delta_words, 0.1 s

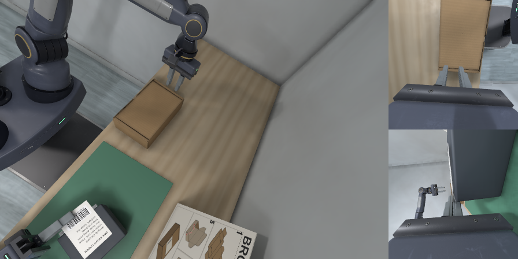R -188 586 -9, 70 10 71, -7 100 -7, 1. L 55 528 419, -11 98 -17, -85 0 53, 25. Base. Camera 1461, 22 88 42, 97 -24 0

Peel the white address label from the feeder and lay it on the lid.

R right 1 up 14 near 1 tipaway 0 close 1 B500500500
